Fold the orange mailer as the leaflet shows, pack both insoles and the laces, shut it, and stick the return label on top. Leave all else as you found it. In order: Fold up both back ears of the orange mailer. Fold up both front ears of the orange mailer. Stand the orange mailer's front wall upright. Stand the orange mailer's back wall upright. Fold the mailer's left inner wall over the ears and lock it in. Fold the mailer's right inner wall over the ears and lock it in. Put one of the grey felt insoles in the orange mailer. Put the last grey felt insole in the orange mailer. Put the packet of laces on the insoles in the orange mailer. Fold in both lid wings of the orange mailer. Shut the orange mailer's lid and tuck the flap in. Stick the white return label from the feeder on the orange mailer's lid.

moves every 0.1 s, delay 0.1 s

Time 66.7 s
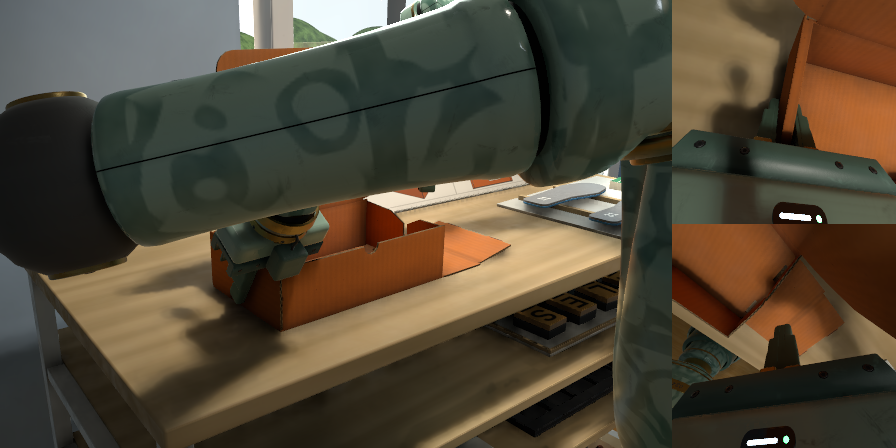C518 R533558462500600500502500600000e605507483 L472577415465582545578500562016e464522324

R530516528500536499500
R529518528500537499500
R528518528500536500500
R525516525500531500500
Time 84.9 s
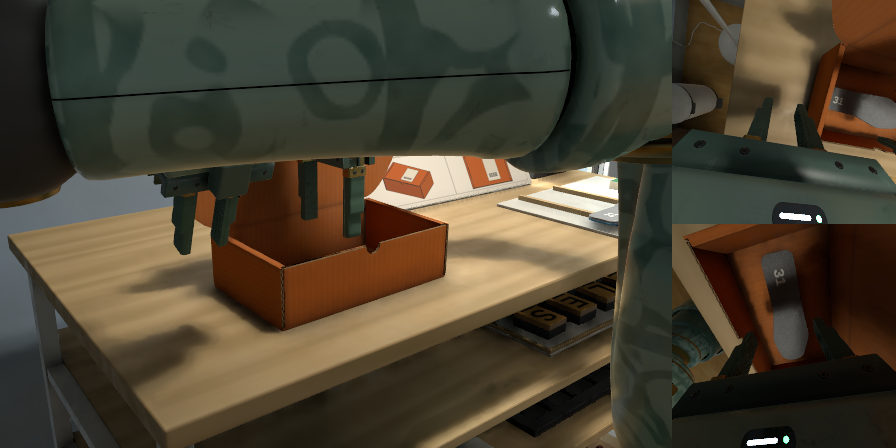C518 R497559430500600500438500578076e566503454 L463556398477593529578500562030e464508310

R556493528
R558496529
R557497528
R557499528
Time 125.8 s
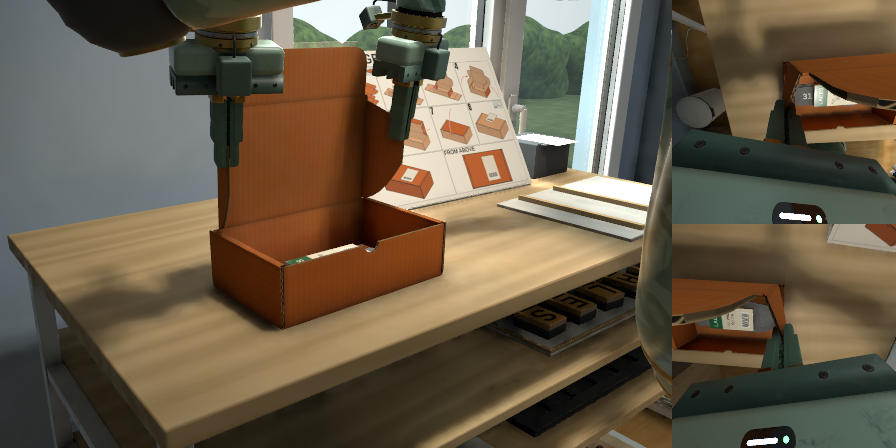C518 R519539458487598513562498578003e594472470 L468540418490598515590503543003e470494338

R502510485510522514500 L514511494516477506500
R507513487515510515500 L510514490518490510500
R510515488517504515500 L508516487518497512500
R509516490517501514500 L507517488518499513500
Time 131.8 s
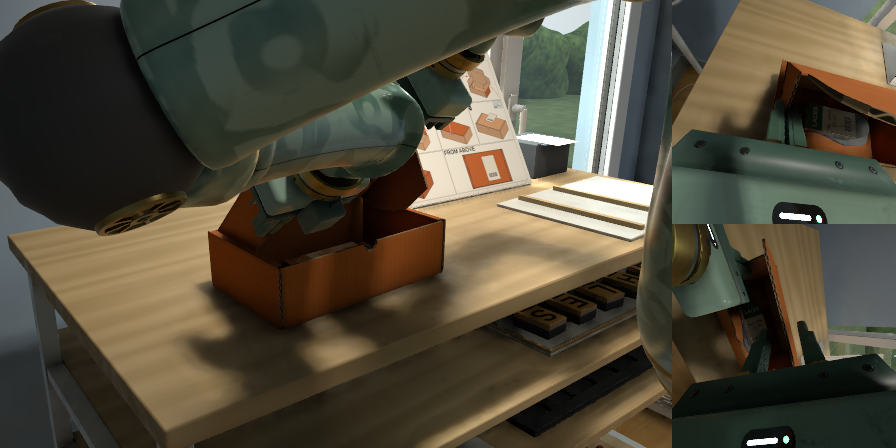C518 R503531419440566545458426552005e574473452 L478555410451562561577498564002e475511311

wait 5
R501499499
hold
hold
R501499499501499500507 L500500500500500500520
hold
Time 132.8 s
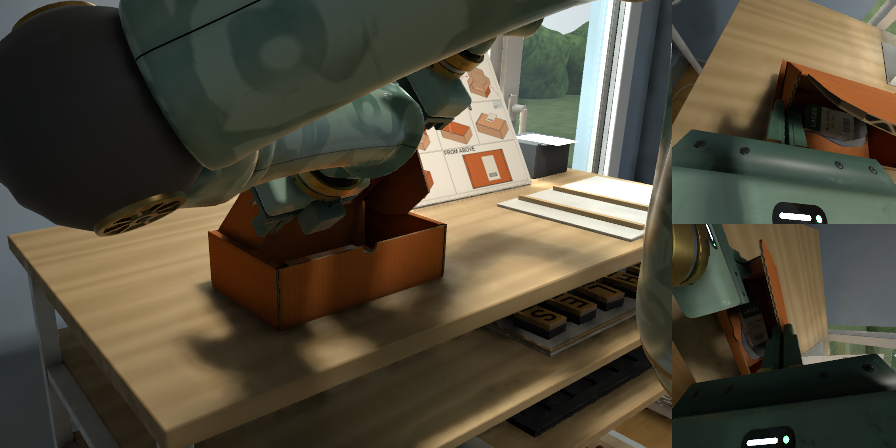C518 R503531419440566545458426552002e574473452 L478555410451562561577498564002e475511311

hold
hold
L507496492497500498500
L519491477491500495500
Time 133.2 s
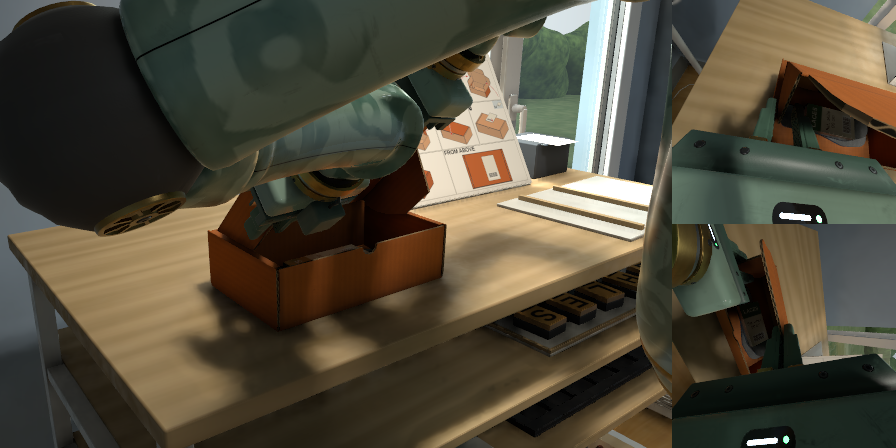C518 R503530419439565545458425551003e574473452 L478555410451562561577498564022e475511311

L523488470490501495500
L518489474
L500492476496500497500
L476494471491499494500
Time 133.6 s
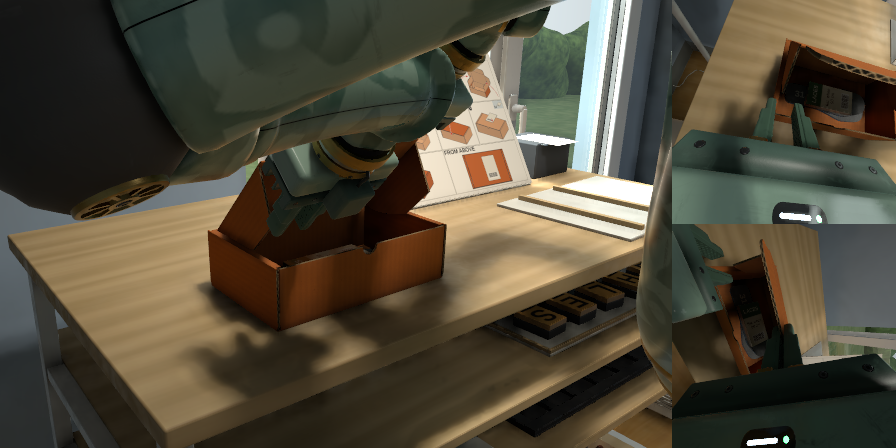C518 R503530419439565545458425551003e574473452 L486551400455570555578500563022e474508307

L460497480488504487497
L455501502490512478500
L457501522493516474497
L464500534496517474500
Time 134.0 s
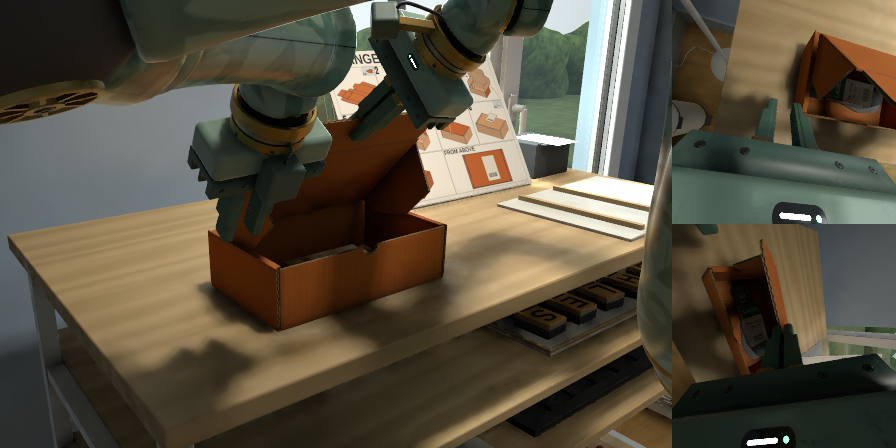C518 R503530419439565545458425551003e574473452 L471551393475585546582493557019e473496297

L472502540498518476497
L483504547505518481500
L493507554511518485497
L500510557514517488500
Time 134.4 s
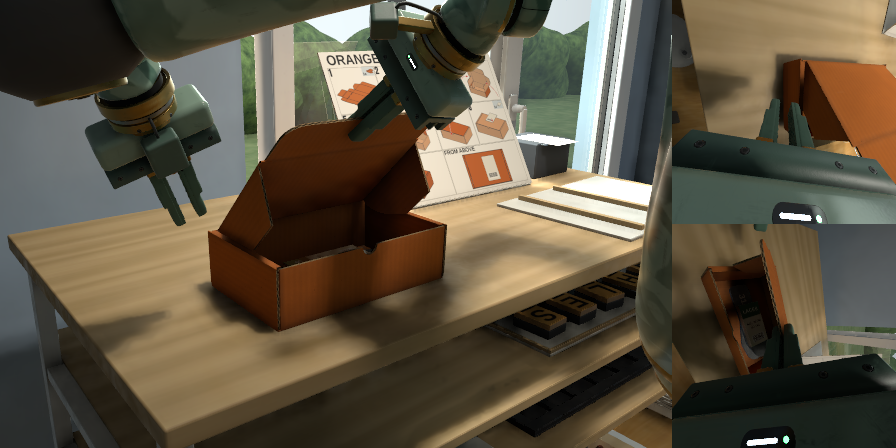C518 R503530419439565545458425551003e574472452 L458552410519587546586463534013e470499316

L505512558516515491497
L513515551514512493500
L519518544510510495497
L523520535507507497500
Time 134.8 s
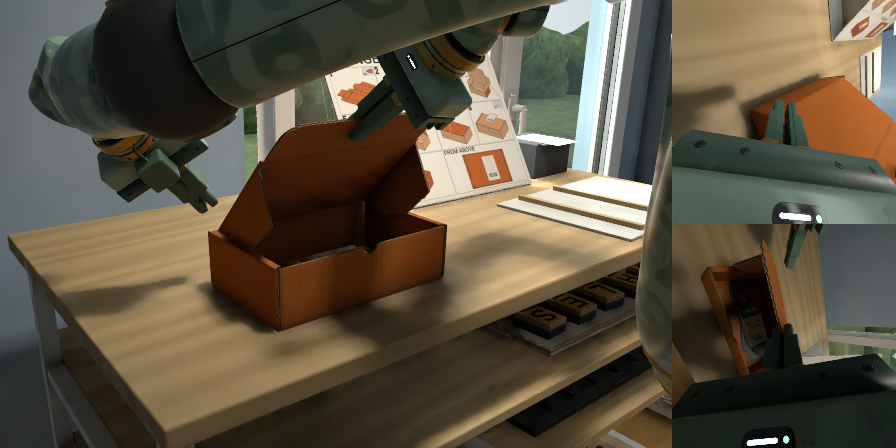C518 R503530419439565545458425551003e574472452 L461557437546569556582443501000e480508352

L528521525
R501502499505500503500 L525517511
R502504497513500510500 L518508496
R503507497521501516500 L511502489
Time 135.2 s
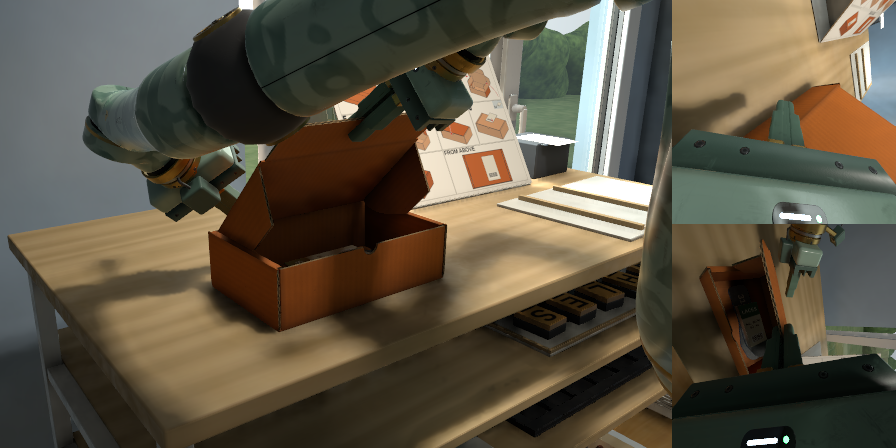C518 R503531419438563547460423549003e573473451 L470564446550565557581442495000e484512358

R502508498525501520500e483530477
R500509499528500522500e491556483
R499510501529500523507e502572488
R499511501529500524507e510572488
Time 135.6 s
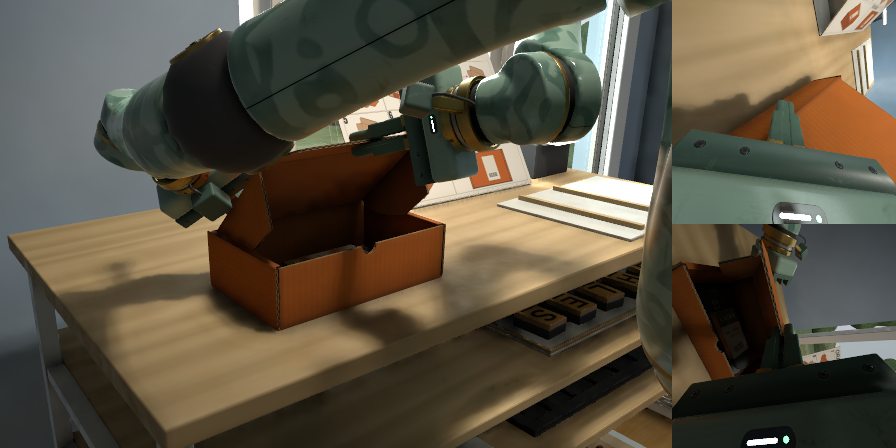C518 R504534418426524563485403519004e567486443 L473565444549566557582443495000e482514352

R498511502529500524507e513561485 L502499499
R499512503521500517500e511541487
R499513504507500505500e506518494
R498515505496500496500e503505501
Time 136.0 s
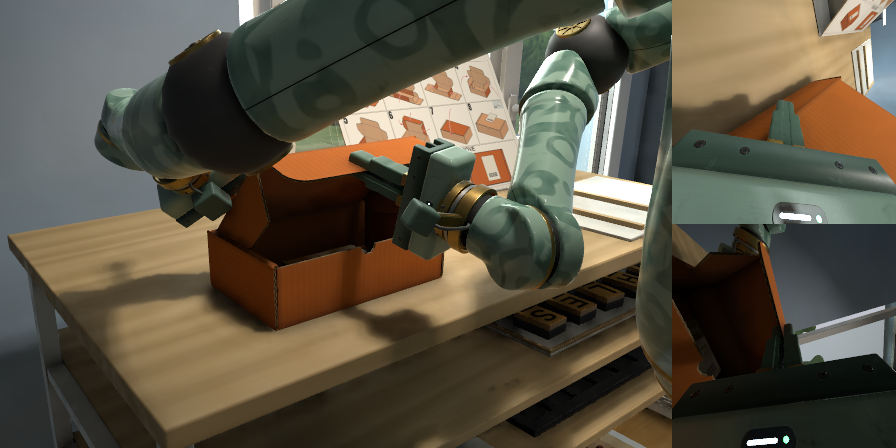C518 R503538418426473562518404480003e572512437 L473565444549565557582443495000e482514351

R497517506491500493500e503501504
R497518506488500490507e504499507
R497518506484500488507e504497511
R496516506485500489507e503496510
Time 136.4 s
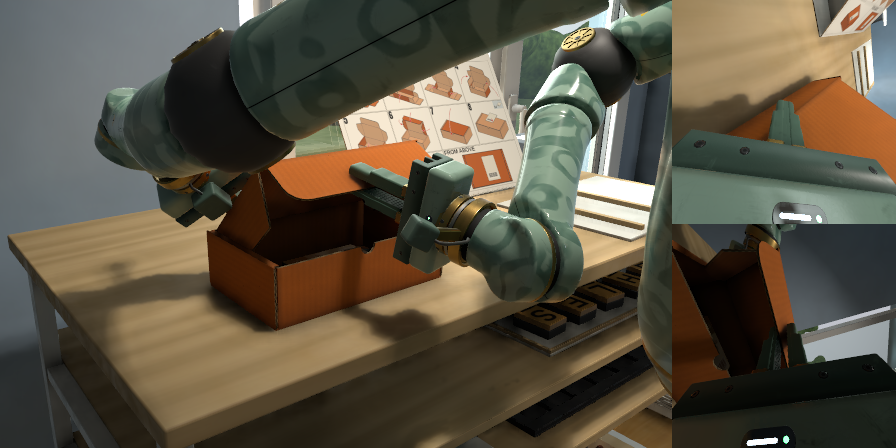C518 R503543418425481563512402485012e574515437 L473565444549566558582443496000e482514351

R497511506491500493507
R497507505494500496507
R497505505496500497507
hold
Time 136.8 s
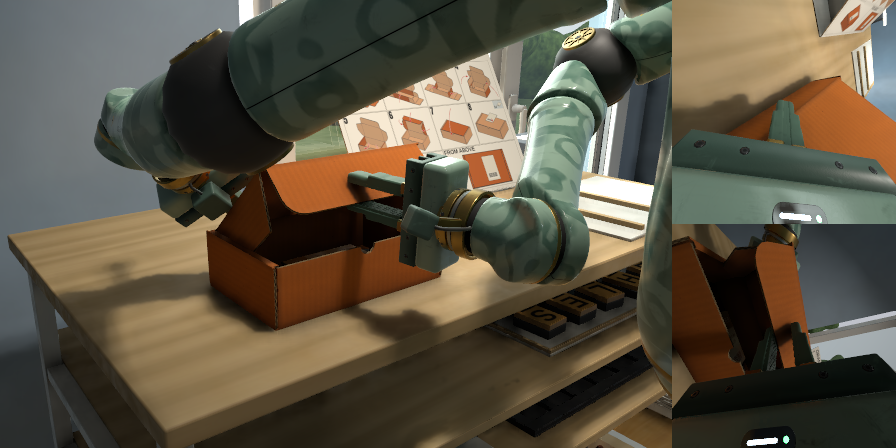C518 R503546419424495565503400496021e575515439 L473565444549566558582443496000e482514351

R498503504498500499507
hold
hold
hold
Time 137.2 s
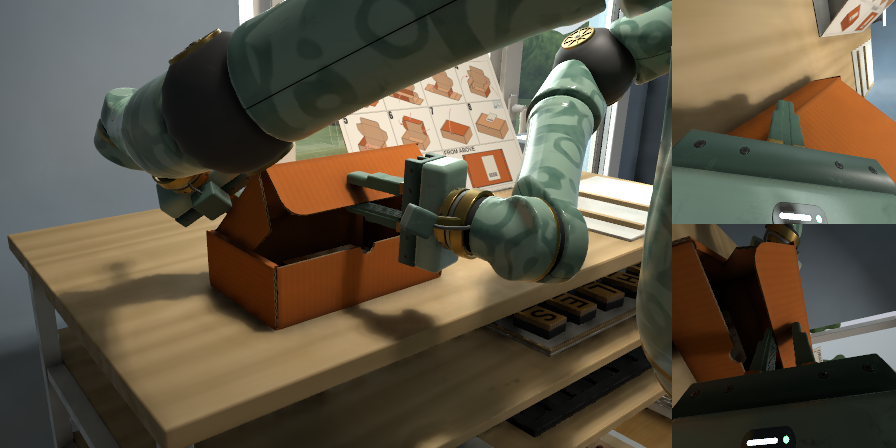C518 R502547419424496565503400497022e575515440 L473565444549566558582443496000e482514351

R497507502487502489514
R497512499475503480500e498483511
R500510496469502476500e499477517
R502509494468500475500e502476520
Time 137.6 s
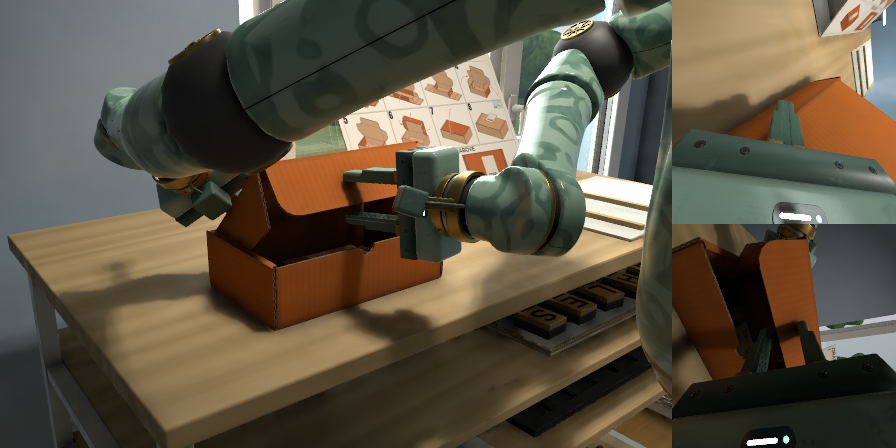C518 R502550418428525564485403520037e574509444 L473565444549565557582443495000e482514351

R504509493471499478500e504480518
R504510493476500482500
R503512495484500488500
R501514498492500494500
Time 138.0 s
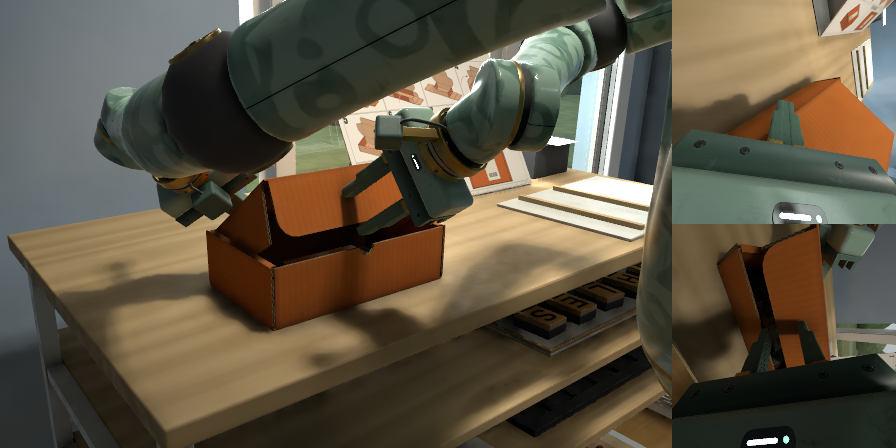C518 R504553415440564549460424551036e575504449 L473565444549565557582443495000e482514351

R500515500496500498500
R500514501
R500513501
R500512500
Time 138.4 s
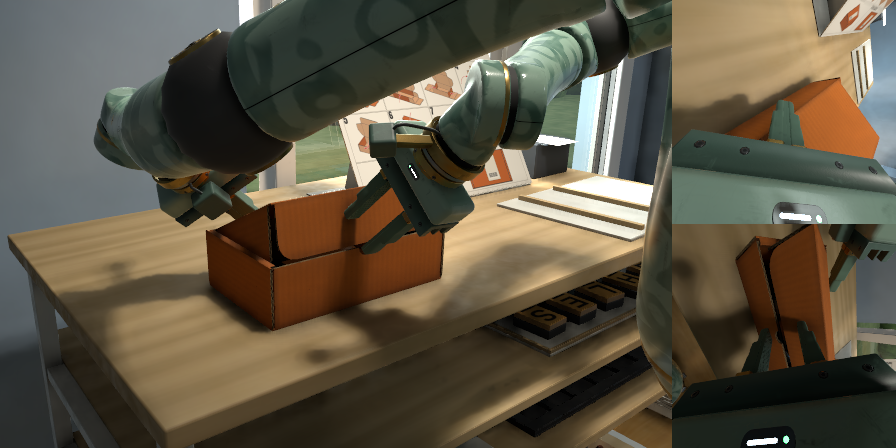C518 R505558414443570544457430556035e576506449 L473565444549565557582443495000e482514351

R501513499
R502513498
R501508500
R500503501
